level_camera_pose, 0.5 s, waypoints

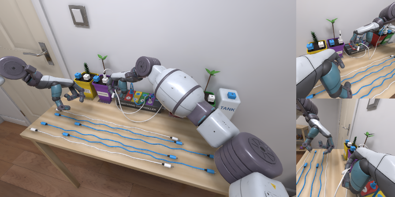R -164 452 549, -35 92 -19, -70 -12 70, 0, tips 23 45 134, 28 72 135, 9 55 79. L -328 444 469, 41 85 -34, -38 -18 -91, 36, tips 23 -20 140, 23 -96 142, 9 -55 92. Base. Camera 578, 1 65 76, 100 -2 0
R459613387465592481430488570000t500500500i500500500m500500500 L418611367541585466462482409036t500500500i500500500m500500500 B500500500

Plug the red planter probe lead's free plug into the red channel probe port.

R472613401498600509424493565000t504522487i503479488m500499501 L410605369514599503435512425036m500501499
